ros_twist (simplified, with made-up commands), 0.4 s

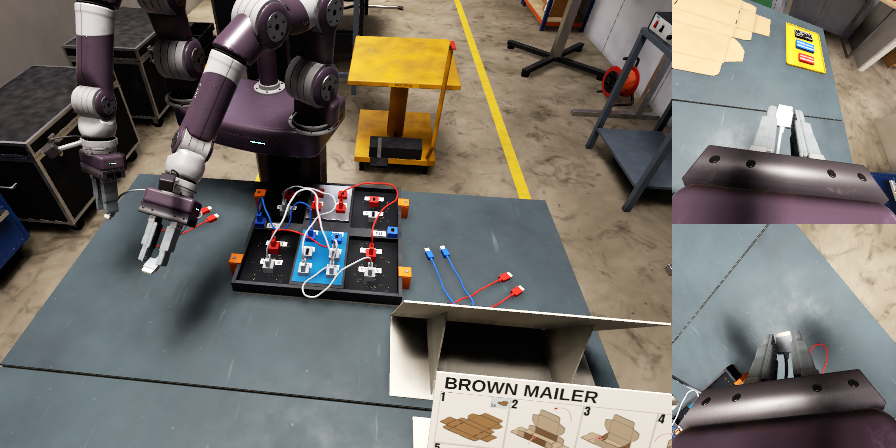R 458 -146 218, 37 5 -93, -26 -95 -15, 23. L 569 83 252, 80 2 -60, 15 -98 17, 23. Base. Camera 936 586 837, -68 -26 -69, -36 93 0

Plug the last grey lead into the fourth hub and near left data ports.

right_twist: {linear: {x: -0.018, y: 0.030, z: 0.028}, angular: {x: 0.00, y: 0.14, z: 0.02}}
right_gripper: {position: 0.013}
left_twist: {linear: {x: 0.005, y: 0.040, z: 0.045}, angular: {x: 0.01, y: 0.01, z: -0.04}}
left_gripper: {position: 0.000}
cmd_vel: {linear: {x: 0.000, y: 0.000}, angular: {z: 0.000}}
